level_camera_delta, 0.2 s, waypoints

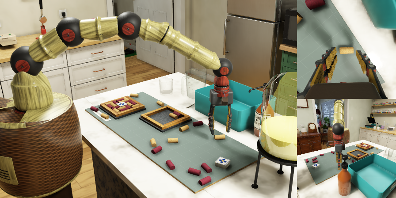R 278 769 1411, -1 100 0, 100 1 3, 56. Base. Camera 832, -2 40 92, 100 5 0

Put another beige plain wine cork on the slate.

R500513500500500499500 B500500500
